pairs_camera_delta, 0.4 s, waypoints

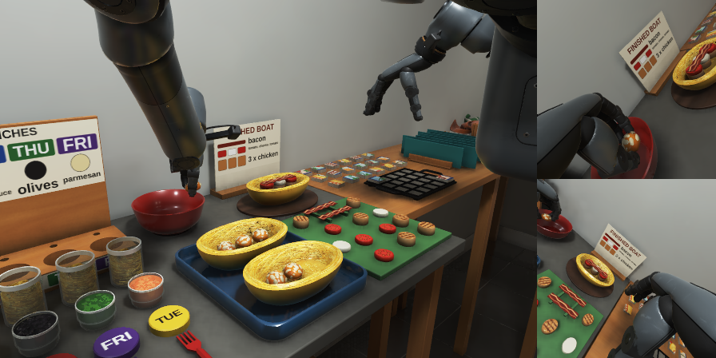R 283 -152 912, -1 95 31, -72 -22 66, 96, tips 17 -13 122, 29 106 123, 6 107 125, -18 107 121. L -165 12 855, -5 89 46, 28 45 -85, 23, tips 16 -25 123, 25 -67 125, 6 -62 124, -14 -43 57. Base. Camera 392, 1 -95 -31

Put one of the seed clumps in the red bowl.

R: position x=+0 y=+0 z=+0 thumb thumb_x=+0 thumb_y=+0 thumb_z=+0 | L: position x=-33 y=-8 z=+29 rotation rx=+0.4 ry=-1.0 rz=+0.0 grip=-15 thumb thumb_x=+2 thumb_y=-7 thumb_z=-1 index index_x=+0 index_y=+5 index_z=-1 middle middle_x=+0 middle_y=+2 middle_z=+0 ring ring_x=+0 ring_y=+0 ring_z=+0 | base forward=+0 left=+0 turn_left=+0.0
